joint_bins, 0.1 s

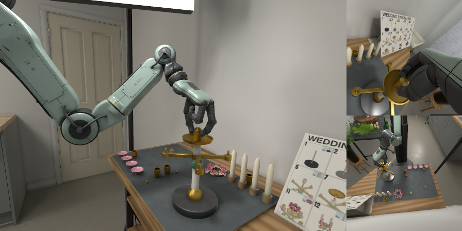R joints 13 24 112 -31 -109 38, 599 -208 1129, 0 0 -100, 38 -93 0, 22, tips 19 36 148, 31 77 149, 8 78 150, -13 51 68. Torso joints 783. Base. Camera 210 -643 1277, 55 82 -18, 83 -55 3

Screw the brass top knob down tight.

129 127 130 131 131 122 46 127 126 128 128 129 128 128 130 128 128 128 128 128 128 128 128
